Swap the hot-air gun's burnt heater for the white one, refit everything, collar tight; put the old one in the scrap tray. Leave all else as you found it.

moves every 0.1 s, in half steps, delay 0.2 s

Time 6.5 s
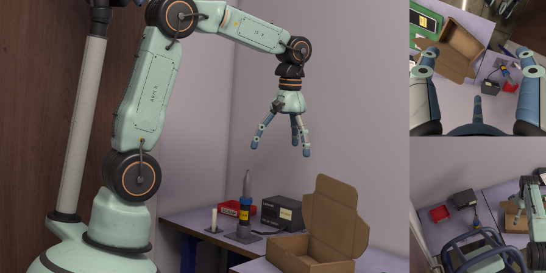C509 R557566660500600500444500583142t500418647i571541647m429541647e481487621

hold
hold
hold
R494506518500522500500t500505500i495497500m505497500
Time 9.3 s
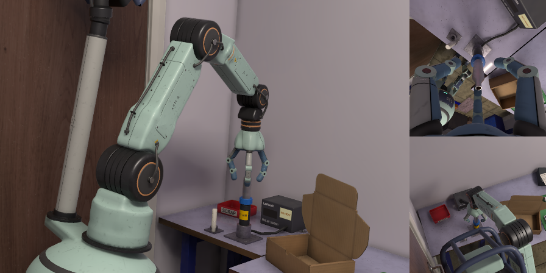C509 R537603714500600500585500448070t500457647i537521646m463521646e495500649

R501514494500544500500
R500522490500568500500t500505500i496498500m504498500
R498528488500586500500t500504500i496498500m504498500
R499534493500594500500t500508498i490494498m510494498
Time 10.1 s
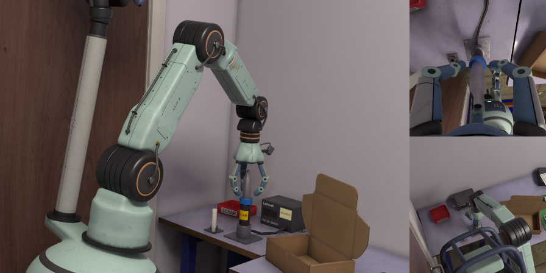C509 R537613712500600500509500400051t500466646i529516646m472517646e497502651

R500520500502550499500
R499510498502526499500
R500502500500508500500
R500500500
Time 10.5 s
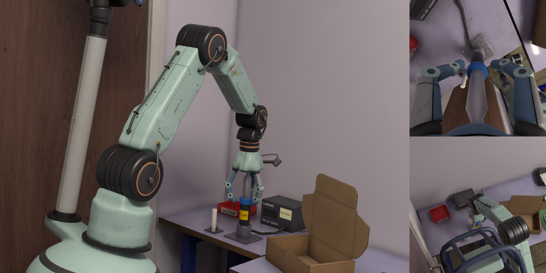C509 R537619712500600500462500408055t500464647i531518646m470518646e499504653

hold
hold
R501500504
R501500507t500505500i496498500m504497500
hold
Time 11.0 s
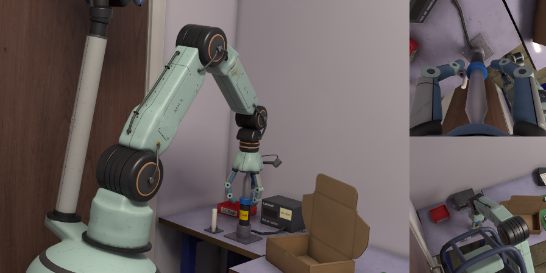C509 R537619712500600500461500408055t500464647i531518646m470518646e499504653

Rt500505500i496498500
Rt500505500i496498500m504498500
Rt500505500i496498500m504498500
Rt500505500i496498500m504498500
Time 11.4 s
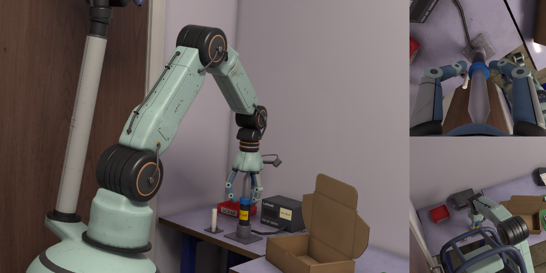C509 R537619712500600500461500408046t500469647i527516646m473515646e499504654

Rt500505500i496498500m504498500
Rt500505500i501500500m504498500
Rt500500499i501500500m504498500
Rt500506497i492495497m507496497
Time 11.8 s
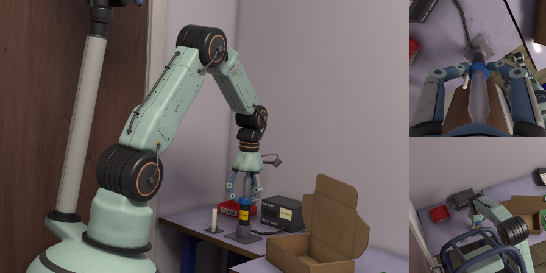C509 R537619712500600500461500408036t500476647i523514647m478513647e499504654

Rt500518492i477486489m520488489
Rt500524488i471483483m528484482
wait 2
R501500502500472500500t500522489
R500500503500440500500t500525487i470481480m530483480
R498498501500416500500t500528485i468477477m534482476
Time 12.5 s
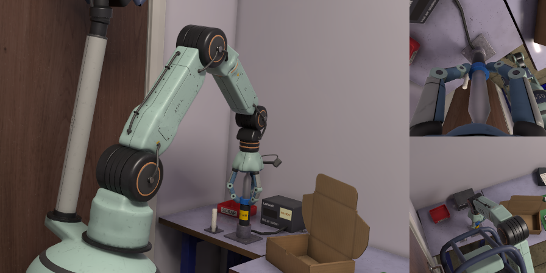C509 R537619713500600500461500408031t500478646i522513646m480512646e499504654

R498498501500402500500t500530482i467472473m539484472
R497498503500396500500i470470473
R496498501500392500500i472469474m542487472
R497498500500394500500t500529483i471468474
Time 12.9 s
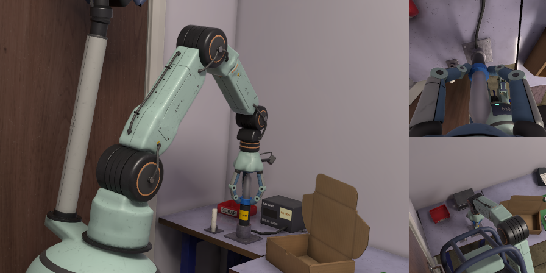C509 R538619713500600500516500401031t500479645i517519645m477506646e499504654

R498498501500394500500
R498498501500394500500
R500500503500394500500i466474472m537481472
R500500503500394500500
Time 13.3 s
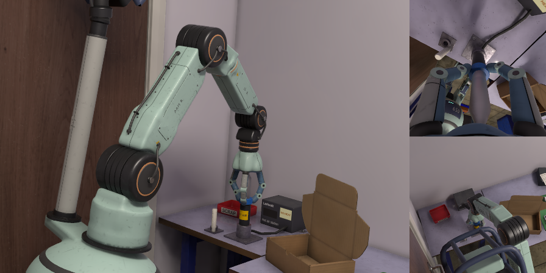C509 R537619712500600500582500443031t500479645i522513646m480512646e499504654

R498500504500394500500
R498500504500394500500i464476472m535479472
R498500504498396501500
R498500504498396501500
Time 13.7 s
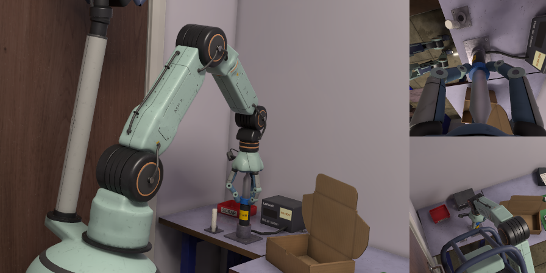C509 R537619712500600500598500519031t500479645i523512646m481513646e499504653

R498500504500394500500
R498500504500394500500
R497500503500394500500
R497500503500394500500
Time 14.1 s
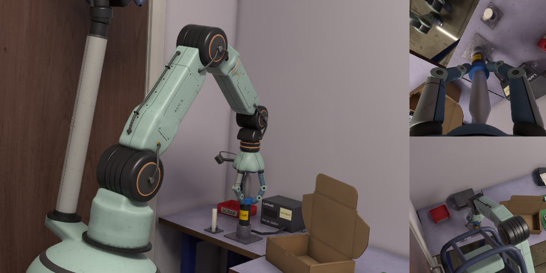C509 R538619712500600500556500583031t500478646i522512646m481512646e499504653

R497500503499394498500
R497500503499396498500
R497500503498396501500
R497500503498394501500
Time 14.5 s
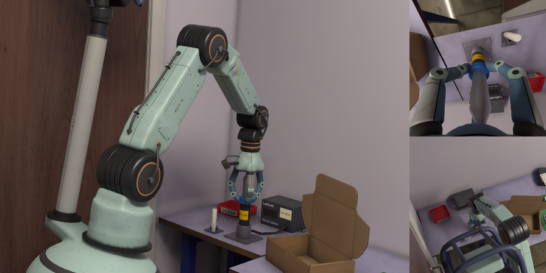C509 R538618712500600500480500598031t500478646i522512646m481512646e499504653

R498500501500394500500
R497500500500396500500i463477472m535480473
R497500500500394500500
R498500501500394500500
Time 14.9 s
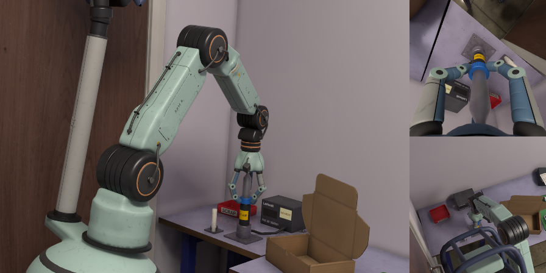C509 R538618712500600500416500554031t500478646i523512646m481512645e499504654

R498500501500396500500
R498500501500396500500
R498500501502400499500t500523488i470482481m528483481
R500500500502424499500t500508497i489493496m510494496
